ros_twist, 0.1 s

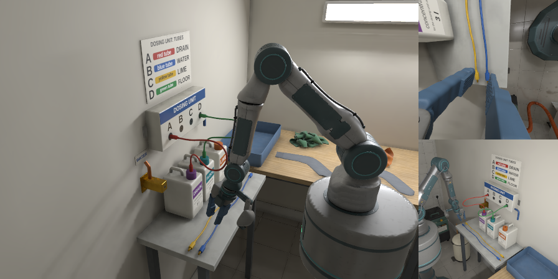R 473 133 932, 29 5 -96, -91 33 -26, 28. Base. Camera 82 971 1712, 41 -81 -43, -90 -44 -1

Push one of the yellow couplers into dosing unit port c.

twist: {linear: {x: 0.049, y: 0.163, z: -0.035}, angular: {x: 0.09, y: 0.52, z: 0.50}}
gripper: {position: 0.028}
cmd_vel: {linear: {x: 0.000, y: 0.000}, angular: {z: 0.00}}
